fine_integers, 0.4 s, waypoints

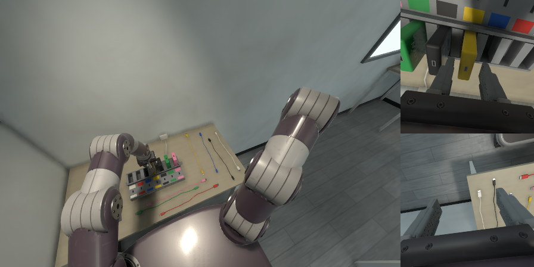R 239 -500 266, 0 0 -100, 0 100 0, 94. L 555 68 113, 23 0 -97, -1 100 -1, 44. Base. Camera 15 -33 915, 61 -26 -75, -39 -92 0
23873,-49967,26582,4,-31392,-32,9400,55451,6825,11259,-198,29107,-61,4374,0,0,0

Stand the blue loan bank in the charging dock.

23855,-49952,26595,3,-31404,-15,9400,54103,14529,13535,-83,29116,-50,4377,1,0,0
